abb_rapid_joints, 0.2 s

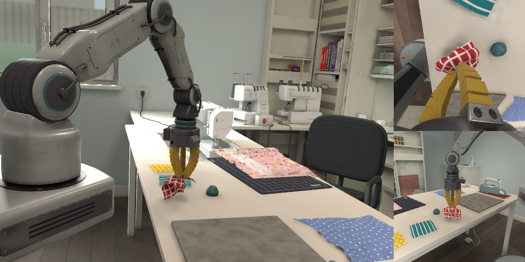R joints 1 54 92 34 -68, 532 -7 80, 0 0 -100, 92 -39 0, 1. Torso joints 505. Camera -347 -562 412, 85 50 -18, 51 -86 6
MoveAbsJ [0.9,53.9,91.5,34.5,-67.7], vmax, fine, tool0;
g_MoveTo 1.1;
Set_torso [504.5];

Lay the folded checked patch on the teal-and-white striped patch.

MoveAbsJ [-0.9,54.9,88.4,36.7,-56.9], vmax, fine, tool0;
g_MoveTo 1.7;
